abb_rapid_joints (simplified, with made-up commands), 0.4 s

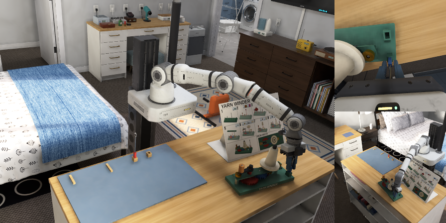R joints -19 75 34 -7 61 -148, 822 242 931, 21 -4 -98, 18 98 0, 20. Torso joints 594. Base. Camera 1436 -959 1811, -71 52 -47, 56 83 8
MoveAbsJ [-19.3,74.6,34.2,-7.1,60.8,-147.6], v10, fine, tool0;
g_MoveTo 19.9;
Set_torso [593.8];
Set_base [0.0,0.0,0.0];

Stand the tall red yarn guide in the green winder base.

MoveAbsJ [-19.3,72.9,34.5,-7.0,62.1,-147.8], v50, fine, tool0;
Set_base [-0.1,0.0,0.0];
